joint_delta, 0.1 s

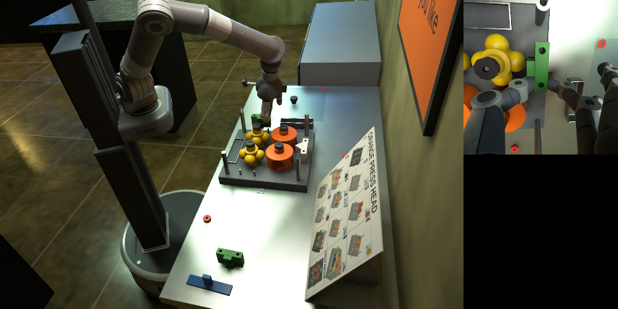R joints 59 39 54 107 -49 69 -74, 535 -121 129, -9 11 -99, 46 89 6, 13, tips 0 -19 175, 30 95 176, 0 17 177, -30 102 174. Torso joints 730. Base. Camera 294 -1213 863, 5 77 -63, 97 -18 -14

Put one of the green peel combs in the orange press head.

R500509496500498495495487t500526488i500500500m500461478r500506495 B500500500
